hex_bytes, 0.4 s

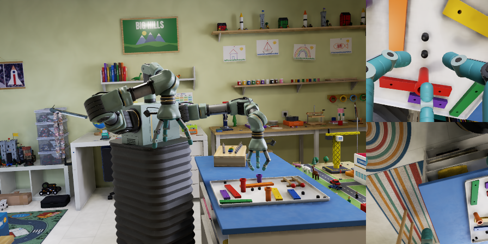R -62 226 1334, 0 100 0, 68 0 73, 142, tips 0 -82 147, 71 41 147, -71 41 147. L 357 434 1679, 0 100 0, 76 1 -65, 44, tips 0 30 146, 26 -15 147, -26 -15 147. Base. Camera 557, -1 11 99, 100 5 0

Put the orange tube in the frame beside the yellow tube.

8017FB801800800800000800800800800800800800800800487B3D857800800800B0E800800800800800800800800800800800800
